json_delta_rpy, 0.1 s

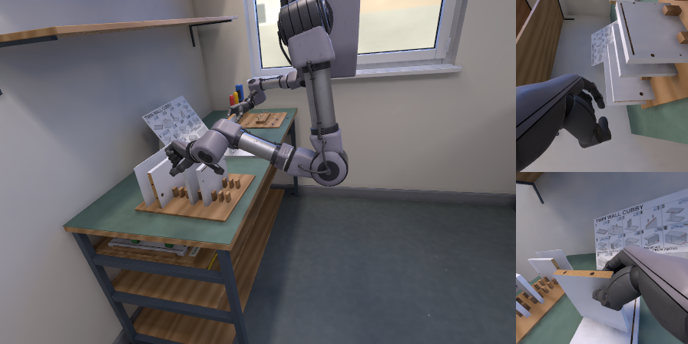R 485 -405 962, 2 82 -57, 99 6 12, 10, tips 16 33 124, 21 59 125, 5 57 125, -12 55 121, -29 52 108. L 480 245 1025, 80 20 -57, -38 90 -21, 6, tips 16 -31 108, 22 -62 110, 5 -43 74, -11 -40 66, -27 -38 59. Base. Camera -30 959 1417, 26 -84 -47, -97 -23 -11

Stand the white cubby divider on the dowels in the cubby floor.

{"right": {"position": {"x": 0.5, "y": 0.4, "z": -2.5}, "grip": 0.00}}
